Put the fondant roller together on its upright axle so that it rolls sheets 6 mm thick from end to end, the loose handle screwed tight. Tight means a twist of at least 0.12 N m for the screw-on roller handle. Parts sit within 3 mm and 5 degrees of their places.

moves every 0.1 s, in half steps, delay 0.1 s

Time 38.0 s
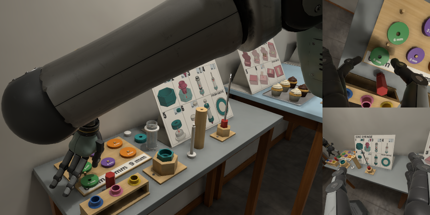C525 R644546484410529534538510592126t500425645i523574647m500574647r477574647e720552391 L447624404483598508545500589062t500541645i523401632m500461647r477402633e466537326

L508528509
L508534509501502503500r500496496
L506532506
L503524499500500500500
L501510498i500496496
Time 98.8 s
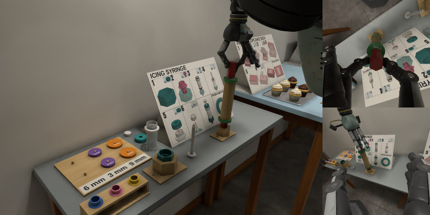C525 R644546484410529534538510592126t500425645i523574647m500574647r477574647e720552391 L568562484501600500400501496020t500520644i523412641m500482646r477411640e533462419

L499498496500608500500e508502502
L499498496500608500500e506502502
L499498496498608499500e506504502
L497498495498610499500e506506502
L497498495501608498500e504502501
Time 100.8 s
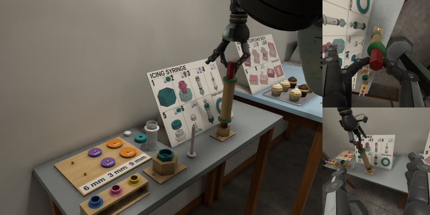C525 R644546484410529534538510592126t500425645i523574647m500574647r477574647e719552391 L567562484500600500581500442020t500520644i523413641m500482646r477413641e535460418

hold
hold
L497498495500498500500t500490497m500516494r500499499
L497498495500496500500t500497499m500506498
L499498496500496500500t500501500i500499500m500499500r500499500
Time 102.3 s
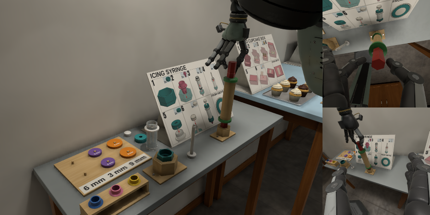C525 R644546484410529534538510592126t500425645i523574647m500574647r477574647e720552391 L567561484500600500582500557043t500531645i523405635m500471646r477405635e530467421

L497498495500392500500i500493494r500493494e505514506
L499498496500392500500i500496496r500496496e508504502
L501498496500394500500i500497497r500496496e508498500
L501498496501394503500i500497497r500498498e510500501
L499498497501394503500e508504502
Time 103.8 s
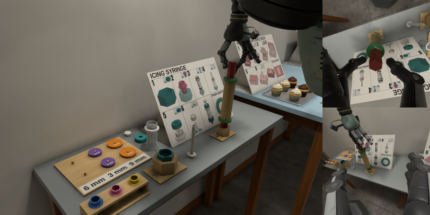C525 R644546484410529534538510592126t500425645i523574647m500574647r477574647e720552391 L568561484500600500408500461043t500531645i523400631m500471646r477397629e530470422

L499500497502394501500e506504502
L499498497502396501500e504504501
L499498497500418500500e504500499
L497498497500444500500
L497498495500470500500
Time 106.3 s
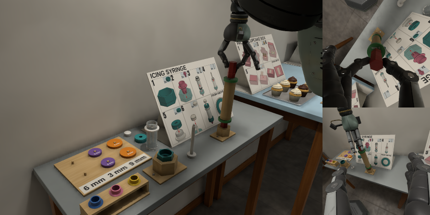C525 R644546484410529534538510592126t500425645i523574647m500574647r477574647e720552391 L568562484501600500405501530021t500520644i523415641m500482646r477414641e534462420

L497498495500610500500t500486495i500506503r500506503e508498500
L499498496500610500500r500506503e508502502
L499498496500608500500e505506504
L497498495498608499500e506504502
L497498497498608499500e506504502
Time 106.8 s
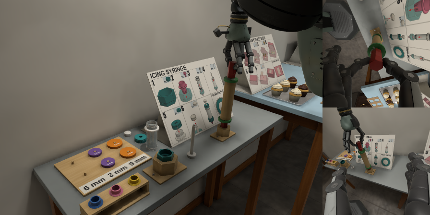C525 R644546484410529534538510592126t500425645i523574647m500574647r477574647e720552391 L568562484500600500476500597021t500520644i523421645m500482646r477421645e534462419

L499498497500610500500e506504502
L499498496500610500500e506504502
L499498496500610500500e506502502
L499498497498610499500e506504502
L497498497498608499500e503506503
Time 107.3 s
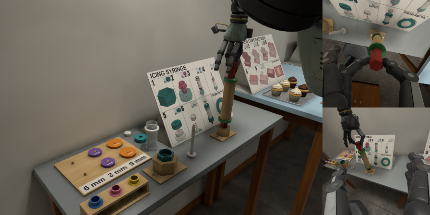C525 R644546484410529534538510592126t500425645i523574647m500574647r477574647e720552391 L568562484499600500563500578021t500520644i523421645m500482646r477422645e534462419

L497498497501608498500e503504503
L497498497501608498500e506500502
L499498497500610500500e511498499
L499498497500606500500
L499498497500584500500
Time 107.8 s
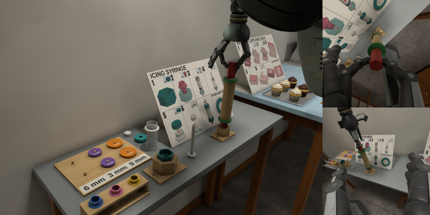C525 R644546484410529534538510592126t500425645i523574647m500574647r477574647e720552391 L568562484500600500597500478021t500520644i523421645m500482646r477422645e534462419

L499498497500556500500
L499498496500528500500
L497498497500510500500
L497498497
hold
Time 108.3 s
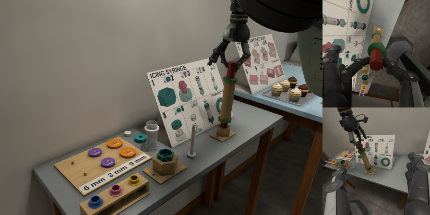C525 R644546484410529534538510592126t500425645i523574647m500574647r477574647e720552391 L567562484499600500583501444021t500520644i523421645m500482646r477422645e537459418

Lt500489497i500501500m500517494
L499498496501498498500t500496499m500506498
L499498496501496498500t500501500i500499500m500499500
L497498495501496498500i500499500
L497498497500492500500t500501500
L499498497500476500500t500501500m500500499
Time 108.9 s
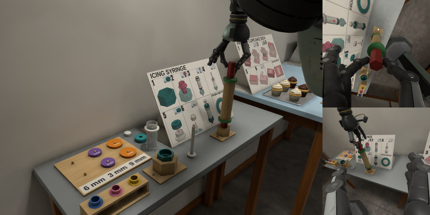C525 R644546484410529534538510592126t500425645i523574647m500574647r477574647e720552391 L567562484500600500584500446025t500522645i523421645m500480646r477422645e536459418

L499498496500458500500t500503500m500498500
L499498496500430500500t500507500i500492496m500493500r500492496
L499498496500406500500t500508500i500486492m500491501r500486492
L499498496502394501500i500485491r500486492
L499498496502394501500i500487491r500487491
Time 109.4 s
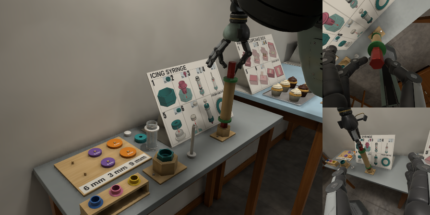C525 R644546484410529534538510592126t500425645i523574647m500574647r477574647e720552391 L568562484500600500600500495035t500527645i523414641m500474646r477415642e533463419

L499498496500394500500i500489492r500489491
L499500496500392500500r500491493
L499498496500392500500i500496496e501524511
L501498496500394500500i500498498e505512506
L501498496501394503500e510504503
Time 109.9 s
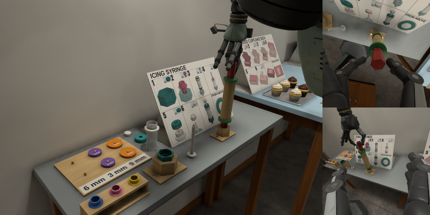C525 R644546484410529534538510592126t500425645i523574647m500574647r477574647e720552391 L568562484500600500549500587042t500531645i523399631m500471647r477398629e529470422

L499500496501392503500e510504503
L499498496500392500500e508504502
L499498497500390500500e508502500
L499498497502392501500e510498501
L499498497502394501500e508502502
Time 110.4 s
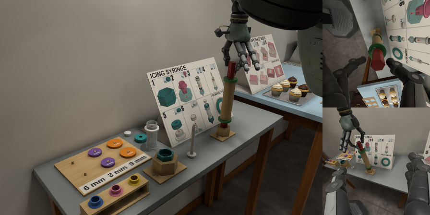C525 R644546484410529534538510592126t500425645i523574647m500574647r477574647e720552391 L568562484500600500451500587043t500531645i523398629m500471647r477398629e530470422

L499498496500392500500e507508504
L499498496500392500500e508504502
L499498497502392501500e508502502
L499498497502394501500e508502502
L499498497500392500500e508504502
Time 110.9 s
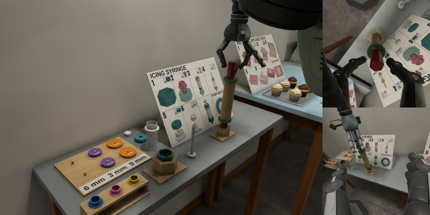C525 R644546484410529534538510592126t500425645i523574647m500574647r477574647e720552391 L568562484499600500400499505043t500531645i523398629m500471647r477398629e530470422

L499498497500392500500e506500500
L499498497502392501500e504502501
L499498497502392501500e503506503
L497498497500392500500e504504501
L497500497500396500500e504502501
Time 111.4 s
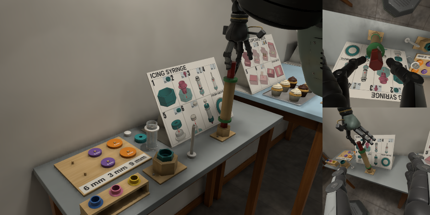C525 R644546484410529534538510592126t500425645i523574647m500574647r477574647e720552391 L568562484500600500443500418043t500531645i523398629m500471647r477398629e530471422

L499498497502418501500e504502501
L499498496502446501500
L497498495500472500500
hold
hold
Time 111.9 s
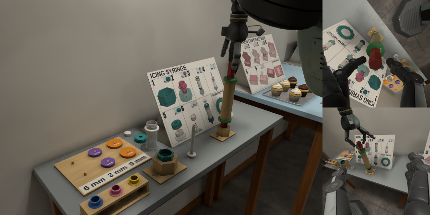C525 R644546484410529534538510592126t500425645i523574647m500574647r477574647e720552391 L568562484500600500495500400043t500531645i523398629m500471647r477398629e530471422

L499500496500500500500
hold
L501498496500498500500t500498500m500502500
L503498497502484501500t500495500m500506500
L503498497502470501500t500491500m500509500
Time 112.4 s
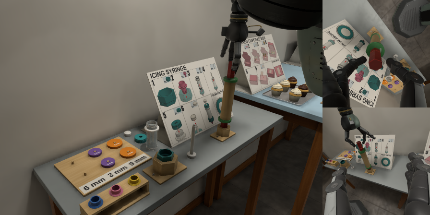C525 R644546484410529534538510592126t500425645i523574647m500574647r477574647e720552391 L568562484500600499497499400041t500530645i523398629m500472647r477398629e530472422

L501498496502466501500t500489500m500511500e504504501
L499498497500470500500t500498499m500503499
L499498496500482500500t500493498i500503502m500511497r500502502
Lt500488496i500506505m500518493r500505504
L499498496500502500500t500484495i500506505m500523491r500506505
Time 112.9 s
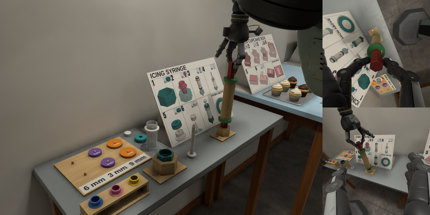C525 R644546484410529534538510592126t500425645i523574647m500574647r477574647e720552391 L569562484500600500521500402022t500522644i523400631m500482646r477399630e530473423

L497498497500506500500i500506505m500521491r500506505
L499498497500516500500i500506505r500506505
L499498496501532498500i500507505r500506505
L499498496501564498500i500507504r500506504
L499498497500592500500i500507504e514478494
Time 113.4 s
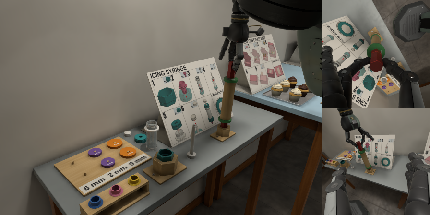C525 R644546484410529534538510592126t500425645i523574647m500574647r477574647e720552391 L569562484500600500502500400020t500520644i523409638m500482646r477408638e530472423

L499498496500606500500i500507504r500503502
L499498496500608500500i500507504r500504503
L499498496500608500500i500507503e521472492
L499498496498608499500i500505502r500501501
L499498496499610497500i500504501r500498499e514486496
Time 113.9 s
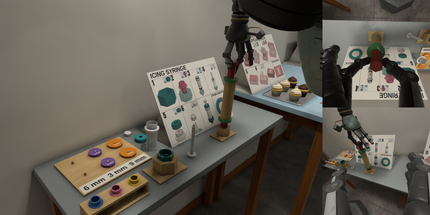C525 R644546484410529534538510592126t500425645i523574647m500574647r477574647e720552391 L569562484500600500417500444020t500520644i523420644m500482646r477413642e533465420

L499498497501608498500e504500501
L499500497501608498500e504502501
L499500496500610500500e506504502
L499498496500610500500e506504502
L501500496498610499500e506504502
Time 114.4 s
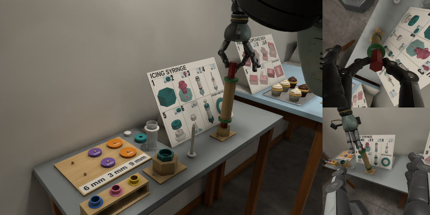C525 R644546484410529534538510592126t500425645i523574647m500574647r477574647e720552391 L568562484500600500409500542020t500520644i523423645m500482646r477411640e534463420

L499500496498608499500e506504502
L499500496498608499500e504504501
L499500496501608498500e502502501
L499500496501608498500e501504503
L497500495498608499500e506504502
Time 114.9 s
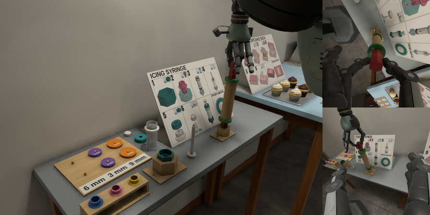C525 R644546484410529534538510592126t500425645i523574647m500574647r477574647e720552391 L569562484500600500488500599020t500520644i523423645m500482646r477411640e534462420

L497500497498608499500e505506504
L499500497500610500500e503506503
L499500497500610500500e504504501
L497500495498610499500e506504502
L497500497498608499500e504504501
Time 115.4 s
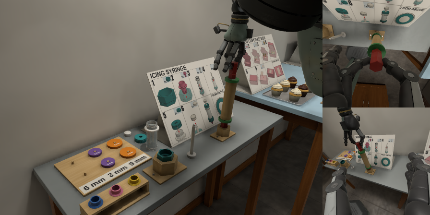C525 R644546484410529534538510592126t500425645i523574647m500574647r477574647e720552391 L568562484500600500579500562020t500520644i523423645m500482646r477411640e534463420

L497500497500608500500e506502502
L499500497500606500500e506500500
L499500497500582500500
L499500497500556500500e503506503
L499500497500530500500
